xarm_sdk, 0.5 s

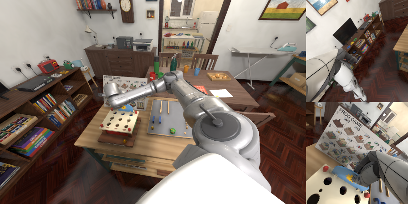R 692 -264 181, 2 1 -100, 64 -77 0, 2, tips 17 40 134, 25 58 136, 7 58 135, -11 40 68. L 353 420 492, -1 0 -100, -97 -26 1, 104, tips 9 10 133, 25 -112 135, 6 -113 135, -11 -113 131. Base. Head -42 42. Camera 116 -54 718, 55 -50 -67, -67 -74 0
right.set_servo_cartesian([692.4, -263.5, 181.3, 179.9, -1.2, 40.0])
right.set_gripper_position(15)
right.move_thumb(16.8, 40.2, 134.4)
right.move_index(25.4, 58.4, 136.1)
right.move_middle(6.8, 58.2, 135.3)
right.move_ring(-10.6, 39.8, 67.9)
left.set_servo_cartesian([352.7, 419.8, 491.9, 179.7, 0.0, -75.1])
left.set_gripper_position(850)
left.move_thumb(8.8, 9.9, 133.1)
left.move_index(24.9, -112.5, 134.8)
left.move_middle(6.5, -112.6, 135.3)
left.move_ring(-11.4, -113.2, 131.3)
base.move(0.0, 0.0, 0.0)
head.move(-42.0, 42.1)

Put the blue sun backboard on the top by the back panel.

right.set_servo_cartesian([692.0, -263.8, 180.0, 180.0, -1.2, 40.0])
right.set_gripper_position(71)
right.move_thumb(16.0, 35.5, 134.5)
right.move_index(25.5, 63.4, 136.0)
right.move_middle(6.7, 62.5, 135.4)
right.move_ring(-10.6, 40.9, 67.2)
left.set_servo_cartesian([352.6, 419.6, 492.0, 179.7, 0.0, -75.1])
